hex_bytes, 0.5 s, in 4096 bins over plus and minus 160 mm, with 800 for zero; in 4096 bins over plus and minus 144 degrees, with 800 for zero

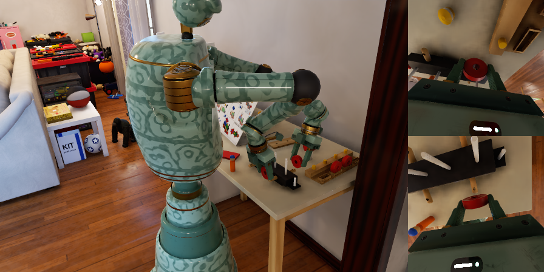R 194 645 1009, 23 96 13, 47 0 -88, 51. L 343 647 1089, -31 94 -16, 47 1 -88, 51. Base. Camera 711, -3 43 90, 100 6 0

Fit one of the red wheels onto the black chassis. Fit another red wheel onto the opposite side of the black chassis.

7967F6993800808800A1085E7FC9A88037FB801A09800800800
